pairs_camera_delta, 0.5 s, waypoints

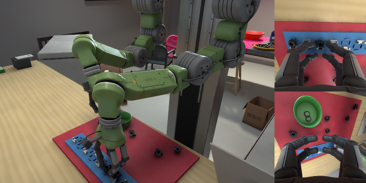R -114 80 727, 30 94 15, 64 -9 -76, 10, tips 18 -13 130, 18 13 131, -18 13 131, -18 -13 131. L -81 224 599, -4 91 42, -69 -33 65, 27, tips 19 22 147, 18 -22 147, -18 -14 144, -18 14 145. Base. Camera 508, 0 -89 -45

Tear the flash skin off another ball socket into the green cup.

R: position x=+0 y=-1 z=+0 rotation rx=-0.2 ry=+0.0 rz=-0.9 grip=+1 thumb thumb_x=+0 thumb_y=+0 thumb_z=+0 index index_x=+0 index_y=+0 index_z=+0 middle middle_x=+0 middle_y=+0 middle_z=+0 ring ring_x=+0 ring_y=+0 ring_z=+0 | L: position x=+41 y=-44 z=-5 rotation rx=-0.1 ry=-0.1 rz=+0.1 grip=+3 thumb thumb_x=+0 thumb_y=+1 thumb_z=+0 index index_x=+0 index_y=-1 index_z=+0 middle middle_x=+0 middle_y=-9 middle_z=+2 ring ring_x=+0 ring_y=+8 ring_z=+2 | base forward=+0 left=+0 turn_left=+0.0
